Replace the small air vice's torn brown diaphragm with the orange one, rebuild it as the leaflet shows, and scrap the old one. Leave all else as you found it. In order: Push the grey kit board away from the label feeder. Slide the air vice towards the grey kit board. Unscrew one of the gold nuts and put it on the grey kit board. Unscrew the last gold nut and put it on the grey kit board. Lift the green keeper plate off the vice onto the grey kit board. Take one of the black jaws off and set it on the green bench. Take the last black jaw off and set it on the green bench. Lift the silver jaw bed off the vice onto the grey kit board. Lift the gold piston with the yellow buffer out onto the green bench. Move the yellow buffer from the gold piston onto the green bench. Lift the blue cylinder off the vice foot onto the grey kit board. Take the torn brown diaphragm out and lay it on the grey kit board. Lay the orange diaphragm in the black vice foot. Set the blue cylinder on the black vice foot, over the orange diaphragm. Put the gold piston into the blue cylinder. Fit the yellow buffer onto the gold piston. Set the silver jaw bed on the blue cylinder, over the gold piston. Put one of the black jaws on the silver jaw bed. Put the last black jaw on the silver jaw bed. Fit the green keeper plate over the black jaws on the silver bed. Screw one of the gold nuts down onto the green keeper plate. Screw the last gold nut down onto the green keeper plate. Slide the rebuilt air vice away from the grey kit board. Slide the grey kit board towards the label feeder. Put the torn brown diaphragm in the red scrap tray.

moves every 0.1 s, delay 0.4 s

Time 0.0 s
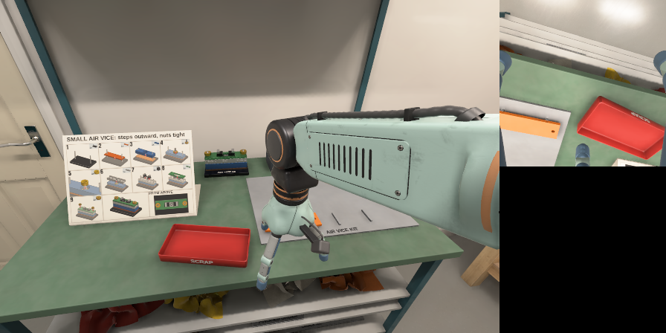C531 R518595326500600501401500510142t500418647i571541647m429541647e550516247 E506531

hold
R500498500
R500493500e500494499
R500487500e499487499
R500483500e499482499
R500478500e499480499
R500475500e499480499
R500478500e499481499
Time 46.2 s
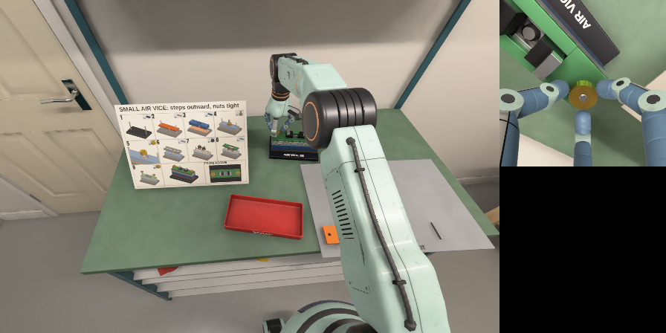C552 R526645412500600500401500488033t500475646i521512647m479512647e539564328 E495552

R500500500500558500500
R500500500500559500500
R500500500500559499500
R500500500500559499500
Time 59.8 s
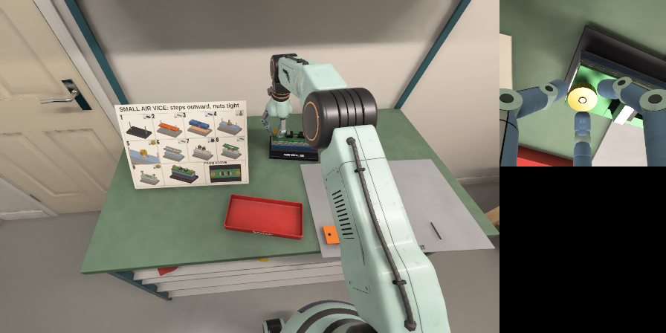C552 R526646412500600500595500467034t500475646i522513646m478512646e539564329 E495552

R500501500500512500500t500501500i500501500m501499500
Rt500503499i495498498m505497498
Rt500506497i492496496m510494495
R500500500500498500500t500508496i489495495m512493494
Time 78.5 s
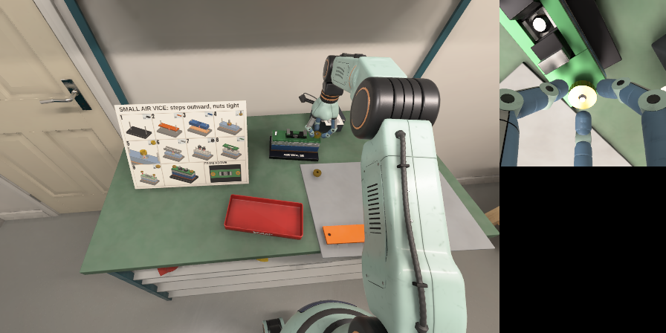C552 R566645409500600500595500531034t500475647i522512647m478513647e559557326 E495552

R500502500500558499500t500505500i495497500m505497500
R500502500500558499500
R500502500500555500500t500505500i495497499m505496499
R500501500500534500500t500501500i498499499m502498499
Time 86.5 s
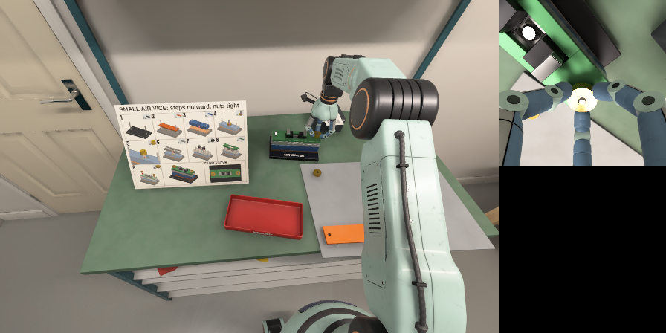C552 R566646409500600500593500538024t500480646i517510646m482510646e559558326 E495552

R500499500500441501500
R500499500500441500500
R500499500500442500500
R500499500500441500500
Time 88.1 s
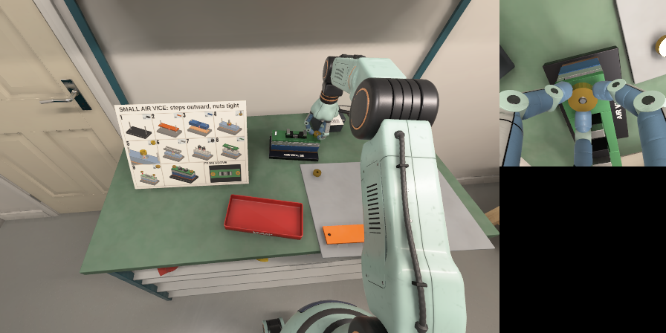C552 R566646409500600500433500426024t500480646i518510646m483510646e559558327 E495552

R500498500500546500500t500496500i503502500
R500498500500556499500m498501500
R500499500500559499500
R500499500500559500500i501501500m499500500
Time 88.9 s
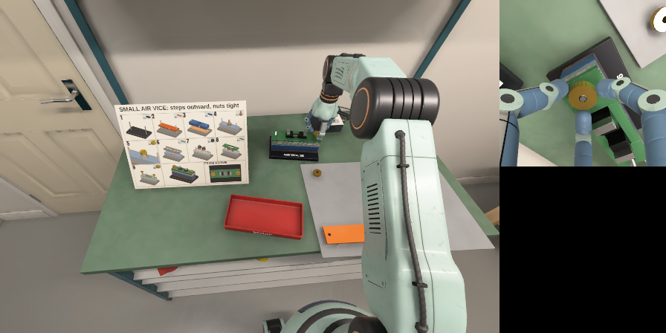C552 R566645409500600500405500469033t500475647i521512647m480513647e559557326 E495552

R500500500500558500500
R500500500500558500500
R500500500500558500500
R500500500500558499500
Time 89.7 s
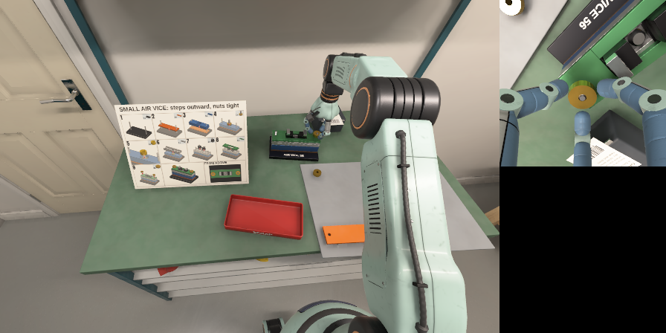C552 R566645409500600500490500600034t500475647i522512647m478512647e559557326 E495552

R500500500500558499500
R500500500501558500500
R500500500501559500500
R500500500500559499500
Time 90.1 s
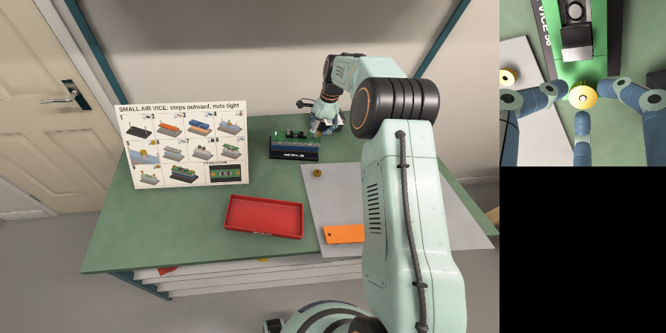C552 R566645409500600500572500569034t500475647i522512647m478512647e559558326 E495552

R500501500499558499500
R500502500500559500500
R500502500501559499500t500505500i495498500m504498500
R500501500500558499500
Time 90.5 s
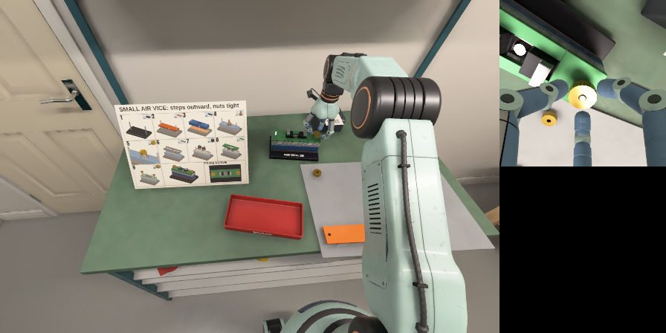C552 R566645409500600500599500488034t500475647i522512647m478512647e559557326 E495552

R500501500500554500500t500505500i495497500m505498500
R500501500500533500500t500499500i499499500m505497500
R500500500500512500500t500502499i496498498m503498498
Rt500506497i492497496m506495496
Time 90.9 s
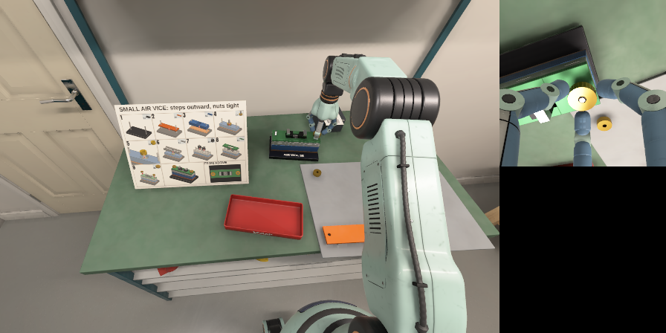C552 R566646409500600500552500414030t500477647i520512647m480512647e559557326 E495552

Rt500507497i491496496m507495496
R500500500500495500500
R500500500500475500500
R500500500500453500500
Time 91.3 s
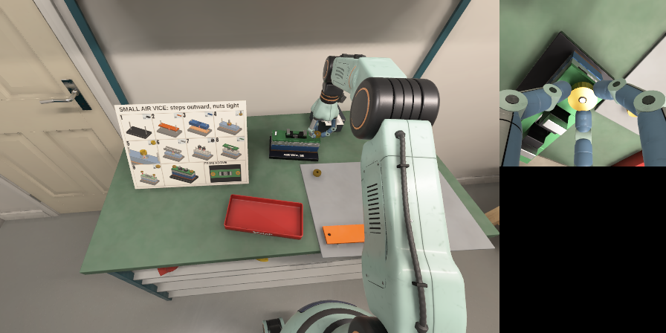C552 R566646409500600500513500401026t500478647i518510647m482511647e559558326 E495552

R500500500500443500500t500506498i493495496m508496496
R500499500500441501500t500507498i492494496m510496496
R500499500500442501500t500508497i491493495m511495495
R500500500500442500500i490493495m511495495
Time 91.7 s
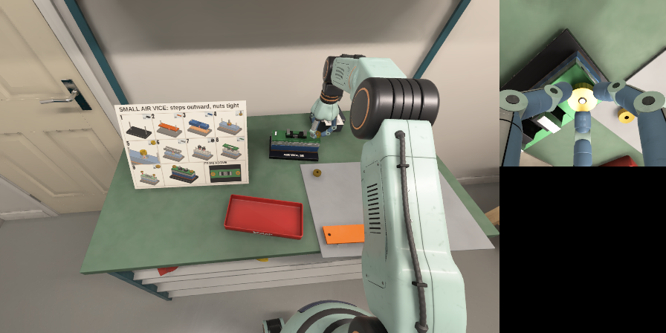C552 R566646409500600500538500408025t500480646i517510646m482510646e559558326 E495552

R500500500500441500500
R500500500500441501500
R500499500500442501500
R500499500500441500500
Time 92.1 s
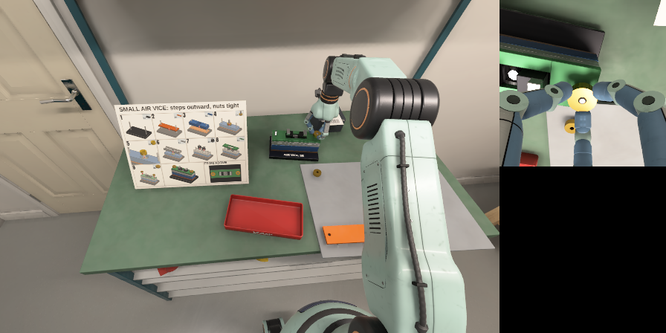C552 R566646409500600500596500472024t500480646i517510646m482510646e559558326 E495552

R500500500500441500500
R500500500500442501500
R500500500500441501500
R501500500500441500500
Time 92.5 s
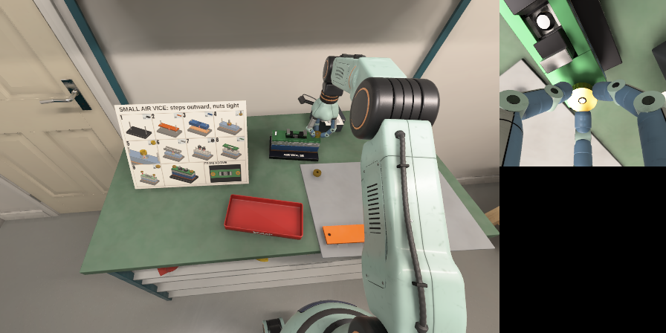C552 R566646409500600500582500558024t500480646i517510646m482511646e559558326 E495552

R500499500500441500500
R500499500500442500500
R500500500500441500500
R500500500500441500500
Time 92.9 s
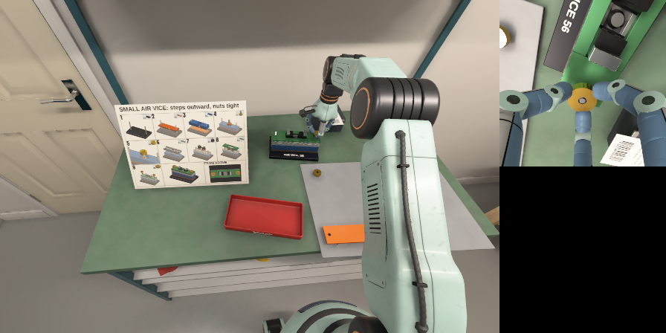C552 R566646409500600501506500600024t500480646i517510646m483511646e559558326 E495552

R500500500499441500500
R501499500499441500500
R500499500500442501500
R500500500500441501500
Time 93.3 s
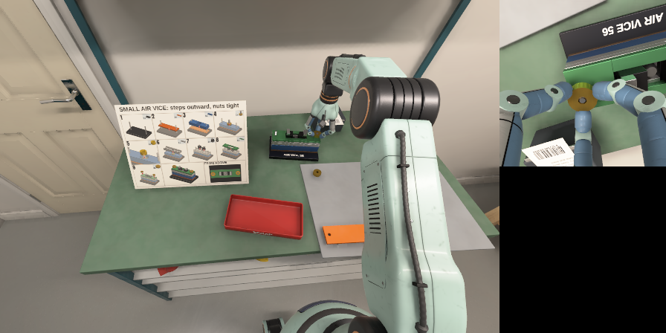C552 R566646409500600501426500567024t500480646i517510646m483511646e559557326 E495552

R500500500500441501500
R500499500500441500500
R500499500500441500500
R500500500500445501500t500506498i492495497m508497497
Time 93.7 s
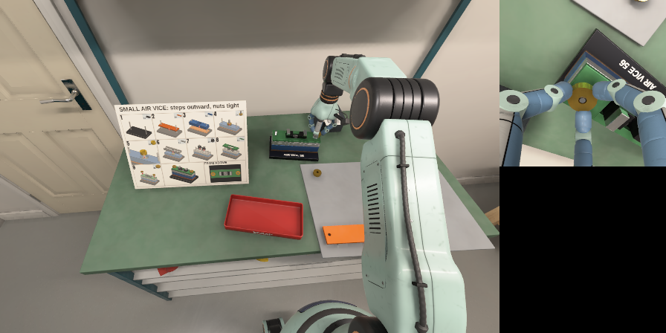C552 R566646409500600500401500484024t500480646i517510646m483511646e559558326 E495552

R500500500500466501500t500502499i497498499m503499499
R500499500500493500500t500499500i501500500m499500500
R500499500500523499500t500497500i503501500m497501500
R500499500500547499500t500497500i503502500m497501500
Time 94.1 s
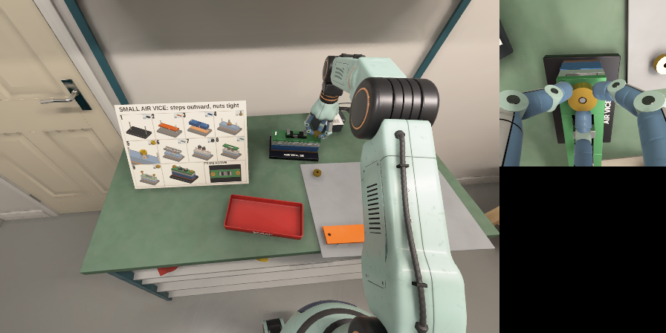C552 R566646409500600500450500413024t500480646i517510646m483511646e559558326 E495552

R500499500500556500500
R500498500500559500500
R500498500500559499500t500499500i501501500
R500499500500559499500
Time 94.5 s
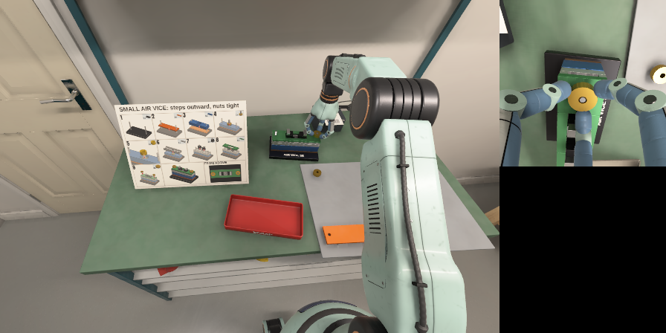C552 R566646409500600500445500416029t500477646i520510647m481512646e559558326 E495552

R500500500500558500500t500499500m499500500
R500500500500559500500
R500500500500558499500
R500500500500558499500
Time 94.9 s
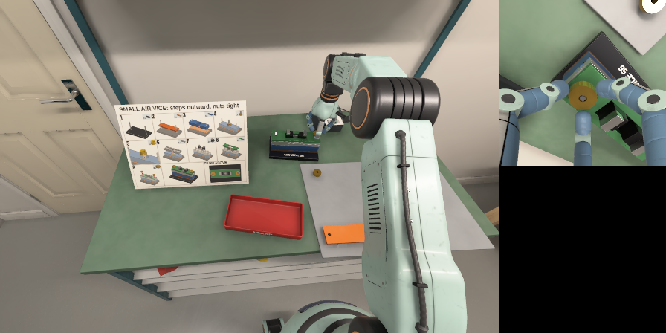C552 R566645409500600500400500490033t500476646i521512647m479512646e559557326 E495552

R500500500500559500500
R500500500500559500500
R500501500500559499500
R500501500500558499500
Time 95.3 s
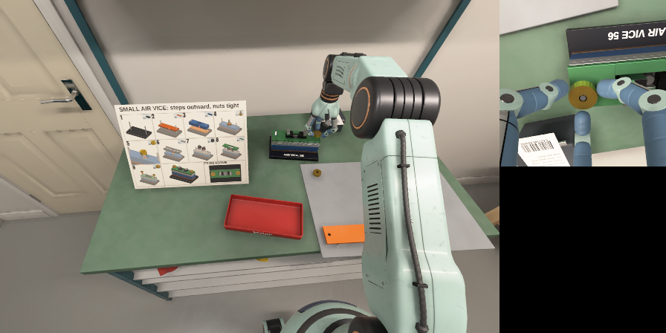C552 R566645409500600500430500572034t500475646i522512647m478512646e559557326 E495552

R500500500500558500500
R500500500500559500500
R500500501500558499500
R500500501500558499500
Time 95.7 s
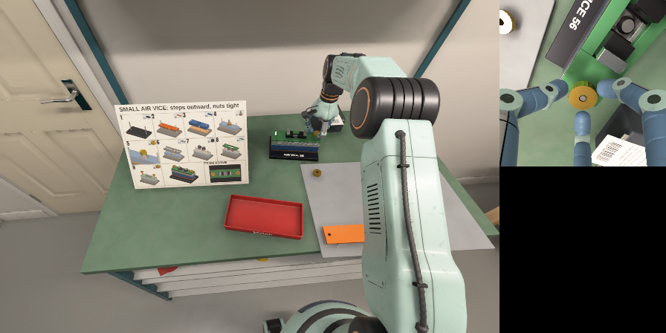C552 R566645409501600500513500599034t500475646i522512647m478512646e559557326 E495552

R500500500501559499500
R500500499501558499500
R500501500500558500500
R500502500500559500500
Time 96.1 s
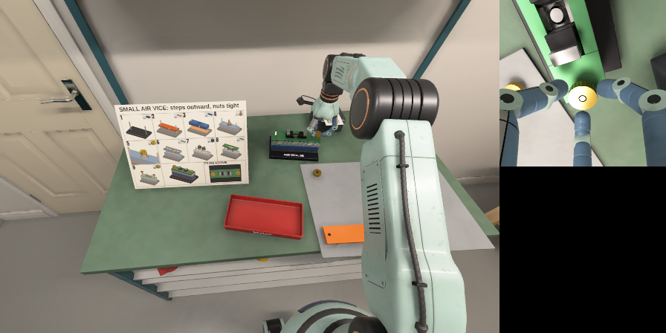C552 R566645409500600500585500552034t500475646i522512647m478512646e559558326 E495552

R500502500500558499500
R500501500500559499500t500505500i495497500m504498500
R500502500500558499500
R500502500500554499500t500505500i495497500m504498500
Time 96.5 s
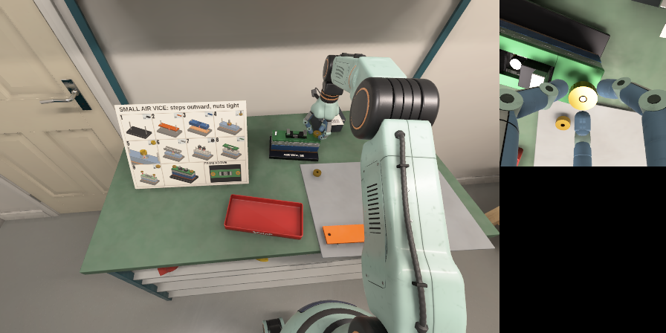C552 R566646409500600500594500466034t500475646i522512647m478512646e559558326 E495552

R500501500500534500500t500501500i499499500m501500500
R500501500500512500500t500503498i494498497m504497498
Rt500506497i490496495m508494496
R500500500t500509496i488495494m511493494
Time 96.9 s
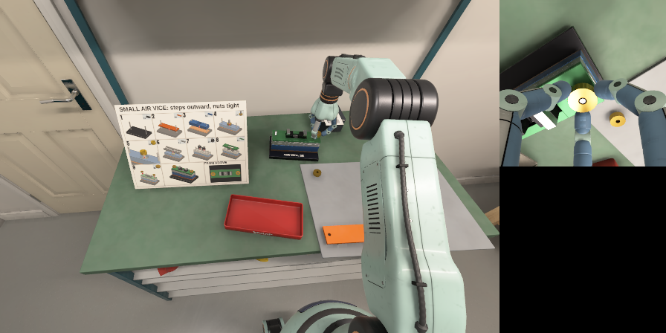C552 R566646409500600500533500405028t500478647i519510647m481511647e559558327 E495552

R500499500500498500500t500508497m510493495
R500499500501492500500t500506498i490496496m508494496
R500498500501484500500t500505498i492497497m506495497
R500497500500474500500
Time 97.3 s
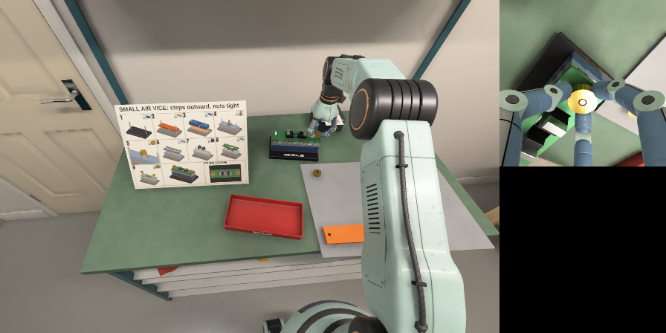C552 R566647409500600500513500401025t500480646i518509646m482511646e559558327 E495552

R499497500500466500500i493496497m507497497
R499498500500456501500i492495496m509496496
R500498500500448501500t500507497i491494495m510496495
R500498500500445500500i490493495m511495495
